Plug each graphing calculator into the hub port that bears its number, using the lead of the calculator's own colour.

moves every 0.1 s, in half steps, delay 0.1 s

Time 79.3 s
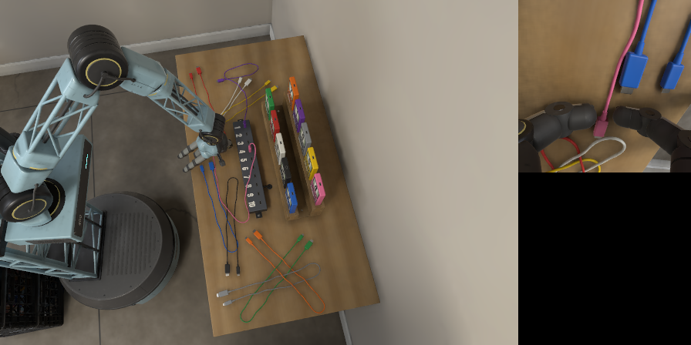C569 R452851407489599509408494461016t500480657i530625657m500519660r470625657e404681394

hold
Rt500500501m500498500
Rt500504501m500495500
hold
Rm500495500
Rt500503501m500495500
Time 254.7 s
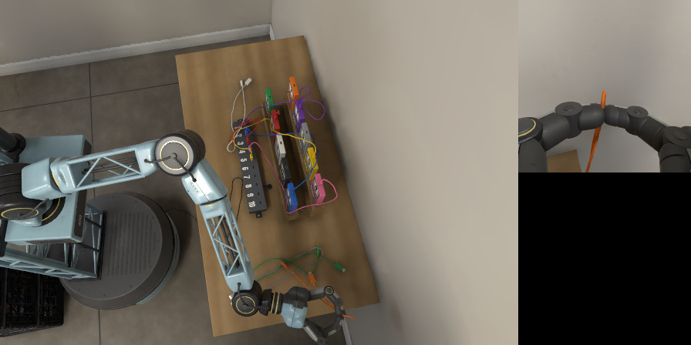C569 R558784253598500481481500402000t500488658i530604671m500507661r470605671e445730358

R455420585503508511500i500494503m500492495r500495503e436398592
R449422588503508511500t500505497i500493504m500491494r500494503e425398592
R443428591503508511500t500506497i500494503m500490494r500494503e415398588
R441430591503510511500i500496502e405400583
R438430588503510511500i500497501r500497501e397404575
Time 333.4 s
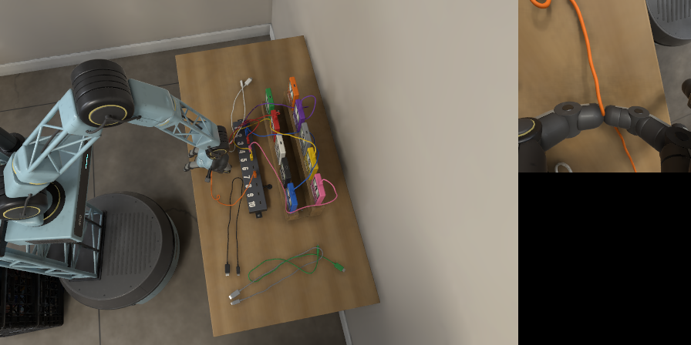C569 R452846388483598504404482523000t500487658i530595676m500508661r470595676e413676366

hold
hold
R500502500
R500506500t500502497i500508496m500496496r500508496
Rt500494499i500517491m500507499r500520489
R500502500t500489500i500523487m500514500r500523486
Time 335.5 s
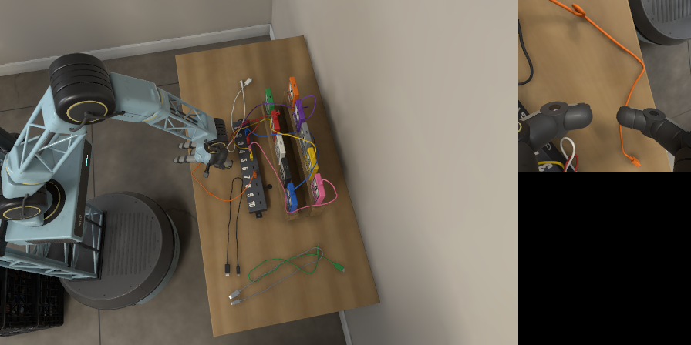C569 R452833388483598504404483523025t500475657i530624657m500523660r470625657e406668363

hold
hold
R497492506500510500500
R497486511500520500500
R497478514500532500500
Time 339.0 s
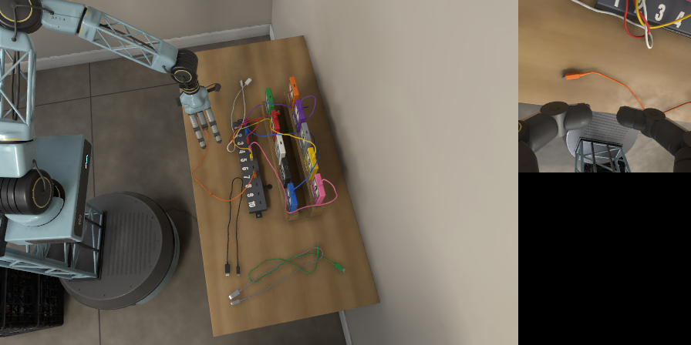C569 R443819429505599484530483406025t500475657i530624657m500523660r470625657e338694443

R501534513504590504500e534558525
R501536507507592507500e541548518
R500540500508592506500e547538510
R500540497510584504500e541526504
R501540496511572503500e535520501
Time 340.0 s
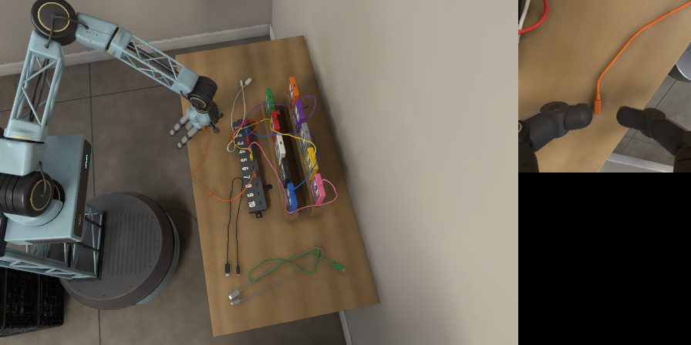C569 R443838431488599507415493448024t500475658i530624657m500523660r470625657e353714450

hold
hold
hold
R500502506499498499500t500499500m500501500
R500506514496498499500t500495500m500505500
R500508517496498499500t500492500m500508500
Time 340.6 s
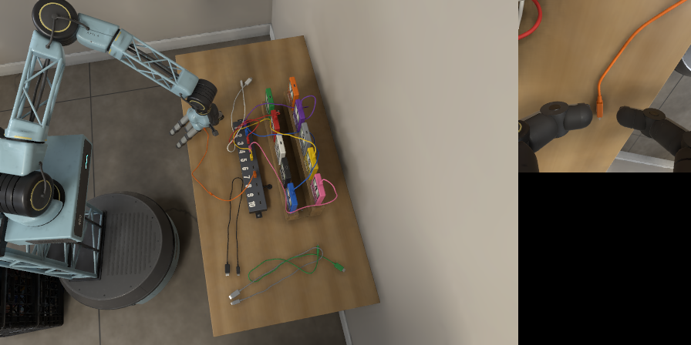C569 R443839432489599508413494450025t500475657i530624657m500523660r470625657e353714450

R501508516497498497500t500489501m500510500
R503506514497496497500t500491502m500508502
R504506516496496499500
R504508516494498497500
R501508516m500501500e484520510
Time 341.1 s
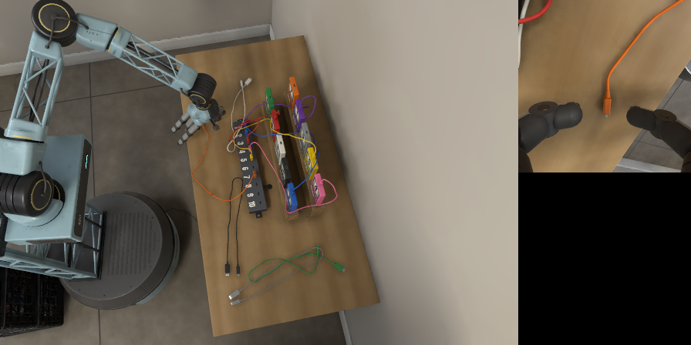C569 R444841436490599504415494448047t500464659i530624657m500534661r470625657e351717451

R500506517497498497500e486518508
R503508514497498497500
R501512507
R500516503
R500522500
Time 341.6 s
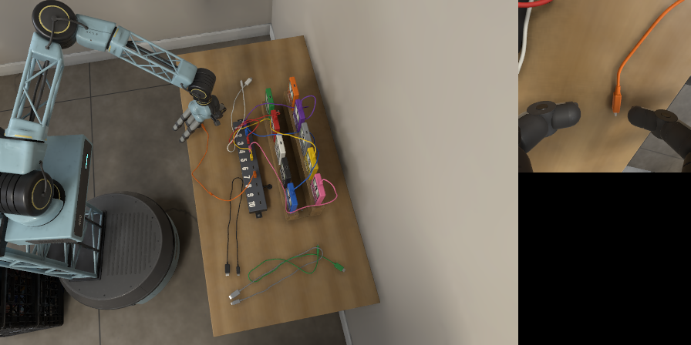C569 R444844440492600501415494448049t500463659i530624657m500535661r470625657e348721453

R501526499
R499522499
R500514500
R501506501
R506500503
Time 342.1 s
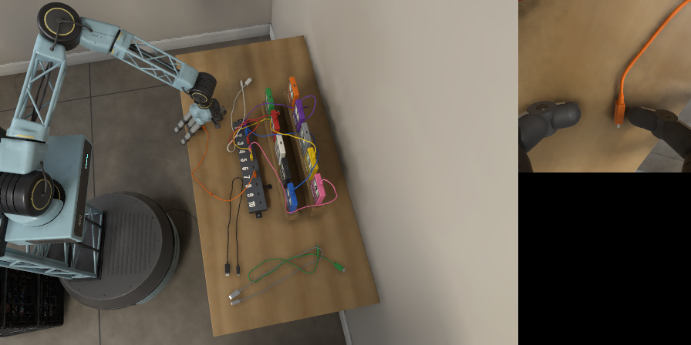C569 R444850440492600501415494448049t500463659i530624657m500535661r470625657e350724454

R507496504
R510492504
R510492504e501506501
R507492504
R506494506
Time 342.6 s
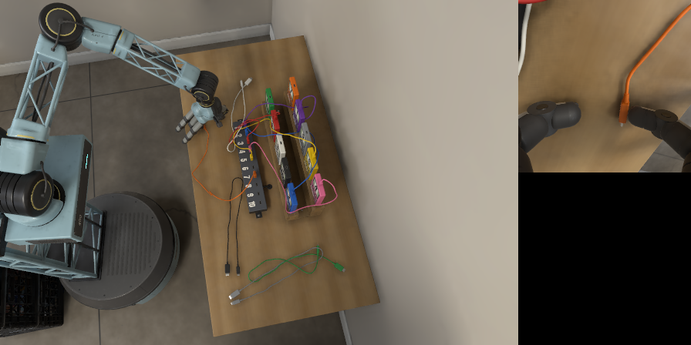C569 R446848441492600501415494448049t500463659i530624657m500535661r470625657e351725454

R507492504
R508498503
R506502503
R506502503
R506500503
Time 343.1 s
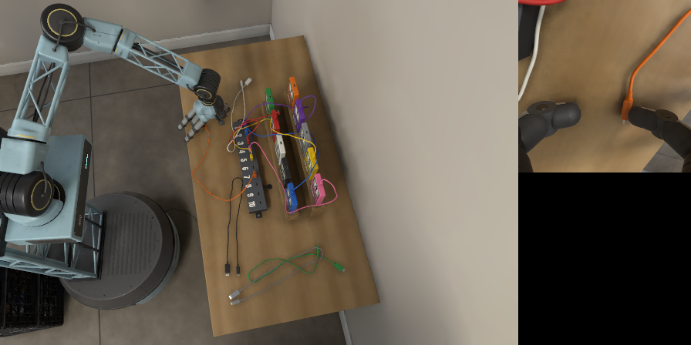C569 R448848443492600501415494448049t500463659i530624657m500535661r470625657e352725454

R507500504
R507502504
R507502504
R507504504
R507504504
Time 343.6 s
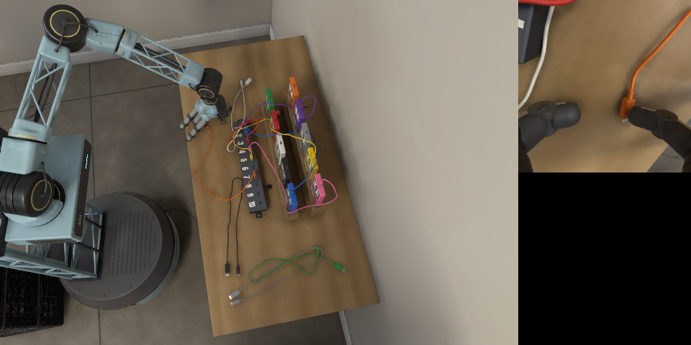C569 R450848444492600501415494448049t500463659i530624657m500535661r470625657e353726453

R506502503
R503496503
R501490501
R500490500
R500494500
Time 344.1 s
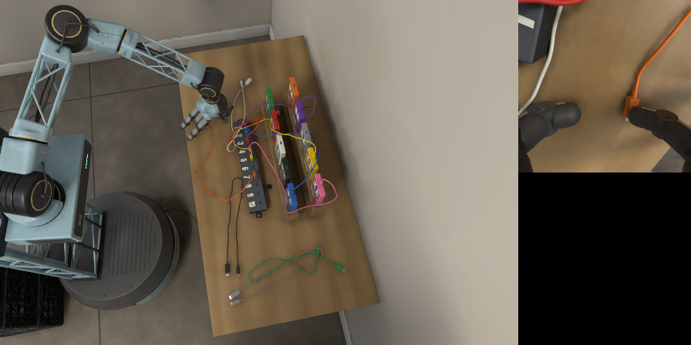C569 R451847444492600501415494448049t500463659i530624657m500535661r470625657e354726453

hold
hold
R493478487501500501500t500502499m500498499e494486497
R489458475503500503500t500505499m500495499e494466492
R486464469506500503500t500508499m500492499e500464489
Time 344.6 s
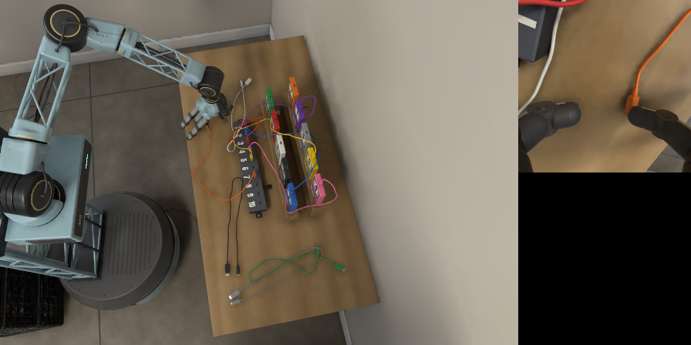C569 R451845444492600501415494448049t500463659i530624657m500535661r470625657e353724453

R484484470507498504500t500510499m500490499
R484494473506498506500t500509500m500489500
R487494476504500504500t500510500m500495500
R490494479503500503500t500502500m500495500
R492496483503500503500t500501500m500496500
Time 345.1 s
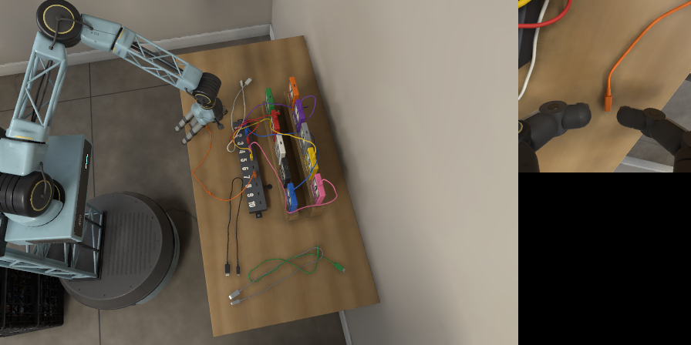C569 R446840436489599507416494447023t500476658i530624657m500522660r470625657e355715450

R496498490t500501499
Rt500503499
Rt500501499i500499501m500497499r500499500
Ri500501500m500499500r500500499
Rr500500499
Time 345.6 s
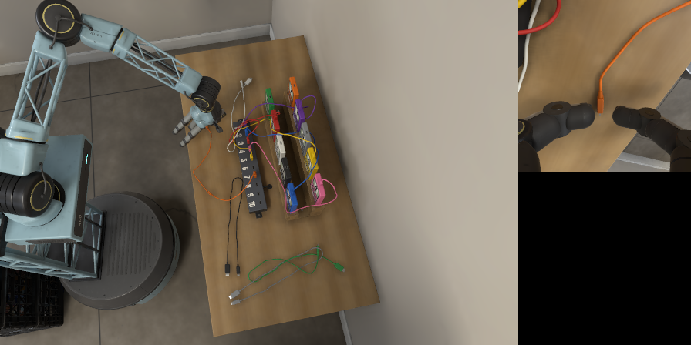C569 R446839434488599508416494447017t500478658i530624657m500518660r470624657e355715449

Rt500502500m500501500r500501499
R500502500
R501518499500498500500r500500501e503518506
R504536499500496500500r500500501
R504542499
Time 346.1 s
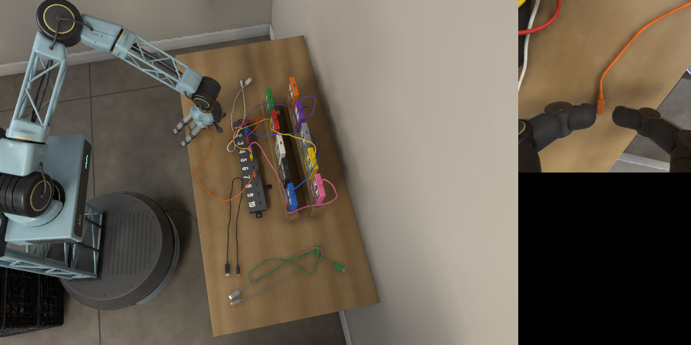C569 R446841434488599508416494446016t500479658i530624658m500518660r470625656e356716450

R501536499500498500500
R499526499
R499520499
R500514500
R500508500
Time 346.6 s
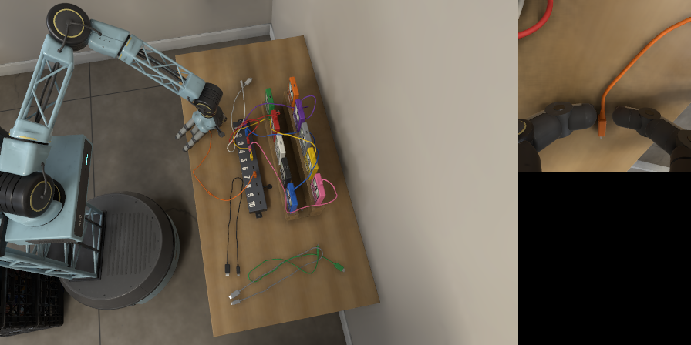C569 R446850434487599507417493444016t500479658i530624658m500518660r470624657e359721451

hold
Rt500499501
Rt500499502
hold
Rt500500501m500498500
Rt500504501m500495500
hold
Rm500495500
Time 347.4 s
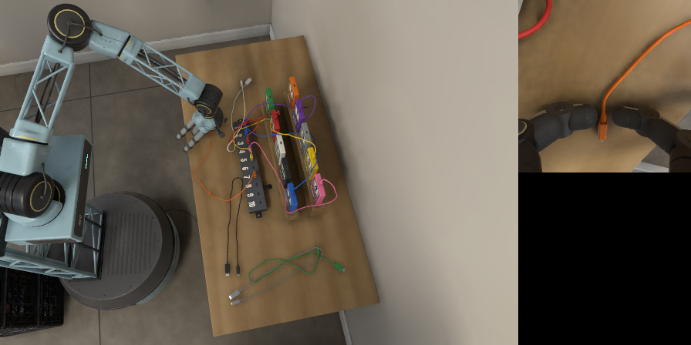C569 R446850434488599507417494445010t500482657i530624658m500515660r470624657e359721451

Rt500503501m500495500
Rt500503501m500495500
Rt500503501m500495500
Rt500503501m500496500
Rt500500499m500498499
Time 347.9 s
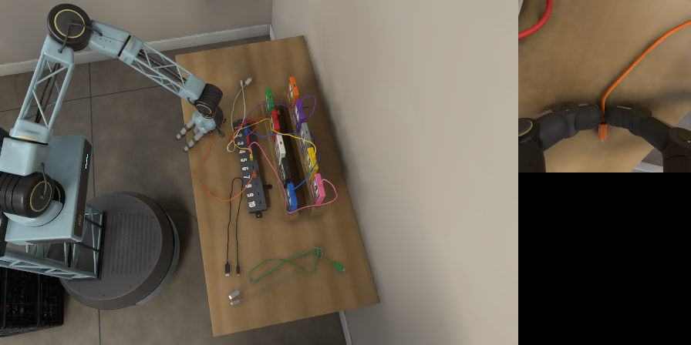C569 R446850434488599507417494445001t500486657i530624658m500510660r470624657e359721451

Rt500502499i500498502m500494497r500498502
R499502499t500503499i500496504r500495504
R499496499t500503499i500495505r500494505e497504503
R500488500497500503500i500495504r500495504
R501480501494500508500i500496503r500494505
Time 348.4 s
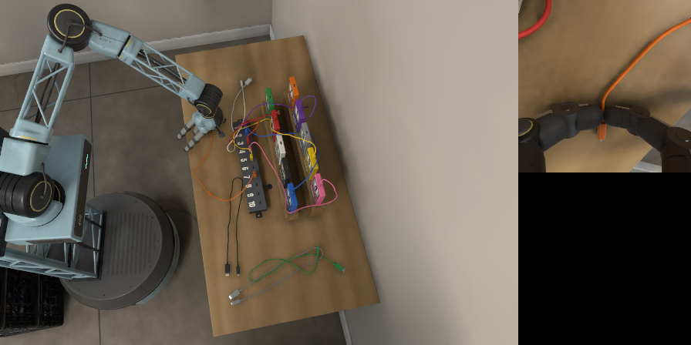C569 R446850434487599507417493445000t500486658i530620661m500508660r470619662e358722451

R503476500493498513500r500494505
R503474500493498513500i500500499r500496503
R501476501493498513500i500502499r500499500
R501484501r500501499
hold
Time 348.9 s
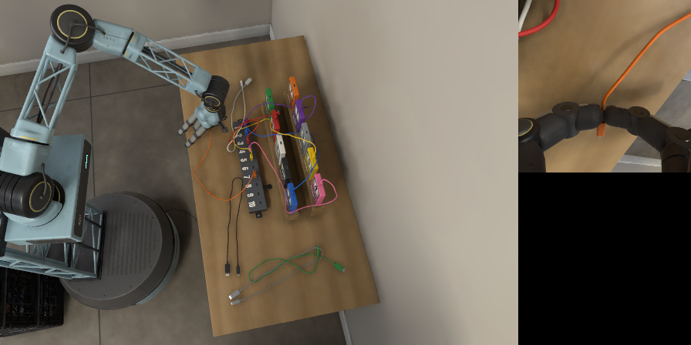C569 R446844434477597501419482444000t500486658i530613667m500508660r470611668e361721450

hold
hold
R500476497i500499501
R503450494500500497500e484474496
R506440489506498483500e456454496
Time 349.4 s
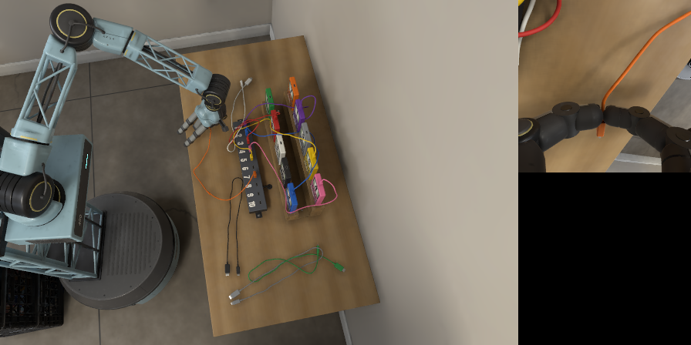C569 R447840434477597501419481444000t500486658i530615665m500508660r470611668e362720449

R504444487513494467500i500500499e435436492
R503448483520486460500e434428484
R504456479524480459500i500502498e443426477
R506462477524480459500i500504497
R506458477523486458500
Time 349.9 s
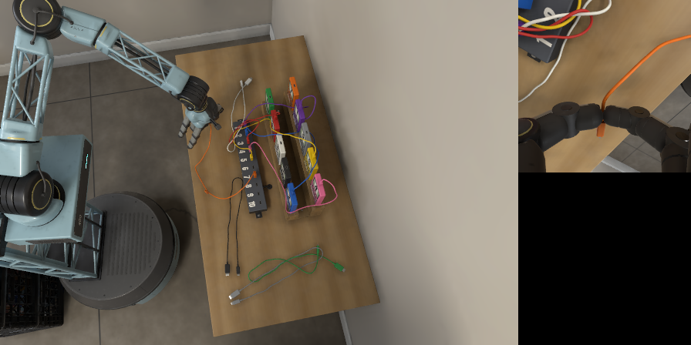C569 R449827430508598516426516435000t500486658i530610669m500508660r470611668e348703446

R506454477520502455500r500505496e448446476
R507454479516518456500e438452477
R506456480508532458500i500504497e425462482
R506458480503544460500
R506460486497550466500
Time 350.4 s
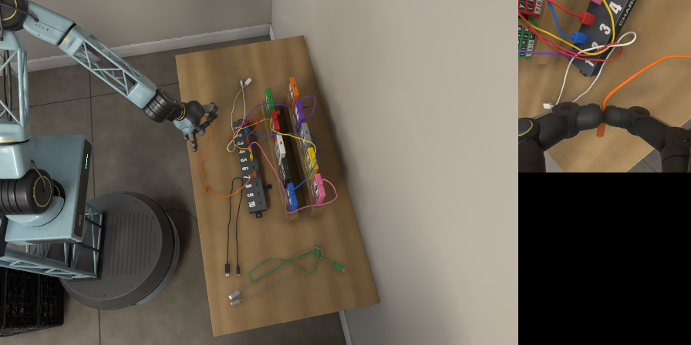C569 R452814424548584524432553449000t500486658i530613667m500508660r470611668e334688439

R506466492493552470500
R508472492492546475500
R507474496489536480500
R507478499487532484500
R508480497489530486500
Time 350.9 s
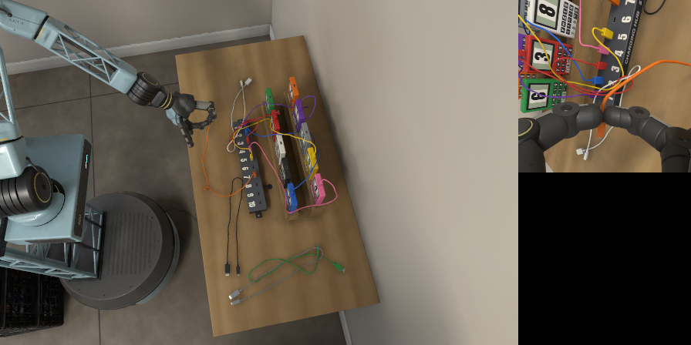C569 R454806420569572495430565472000t500486658i530614666m500508660r470611668e316686437

R508478500489526489500e569426439
R507478501489524492500e571438443
R507478499489524492500e557464463
R510474496483528492500e548488483
R511468494479534493500e548504500
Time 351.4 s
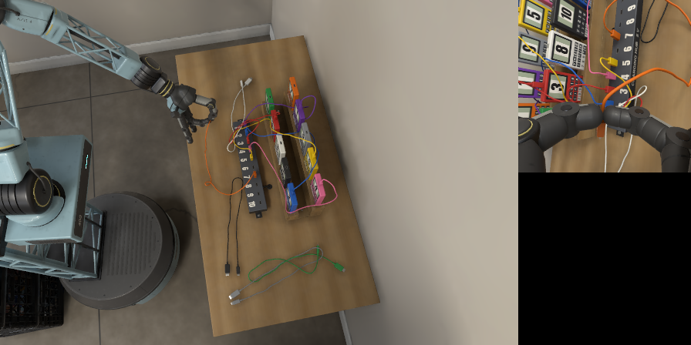C569 R455800418571563469430569482000t500486658i530614666m500508660r470611668e330670424

R514464489472538497500e549516513
R516460487466538500500
R518454484462532510500
R521446479458520523500
R523438475458502534500
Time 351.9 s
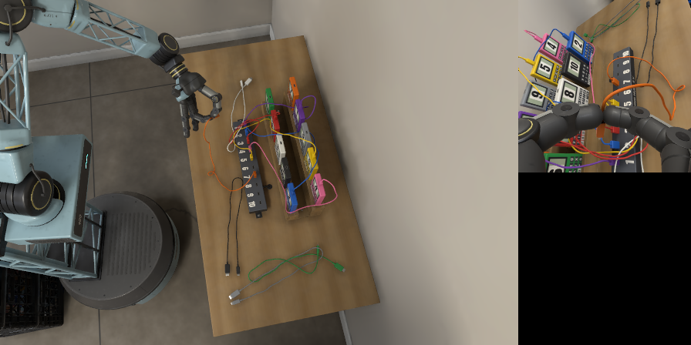C569 R459788414554551433423562484000t500486658i530614666m500508660r470611668e343674426

R523436475460484545500
R520436475463472554500e527464453
R520436475463470557500
R514434480470476544500
R511434486480484528500
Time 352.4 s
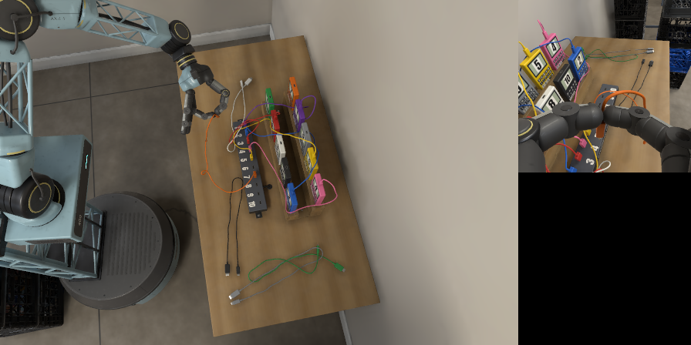C569 R464771407546547425412511454000t500486658i530614666m500508660r470611668e353667416

R506440492490492516500
R504454496
R501472499
hold
R500498500i500500499r500503498
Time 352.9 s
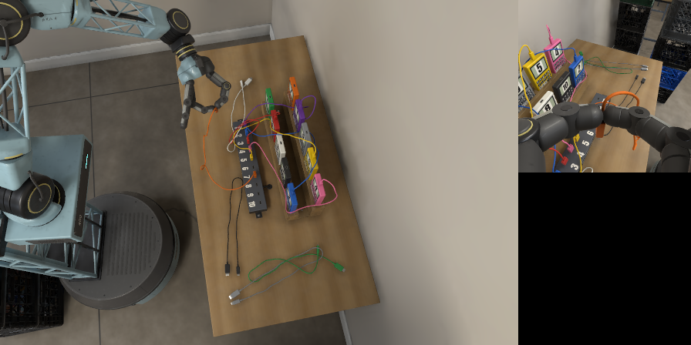C569 R465759405545547424414500448000t500486658i530614666m500508660r470611668e354660407

R501502501499500499500m500496498
R500500500i500501499r500502498
Ri500503498
hold
Rr500496502 B504500506
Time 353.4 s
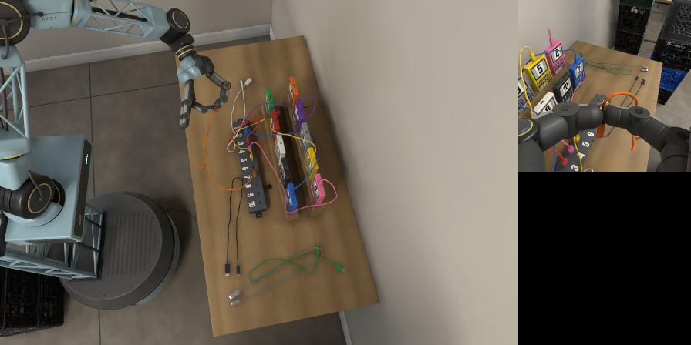C569 R465759405546547424414500448000t500486658i530611668m500508660r470613666e353660407

Rr500494504 B511500517
Rr500494504 B519500529
B526501539
R500500503 B533501549
B538502557
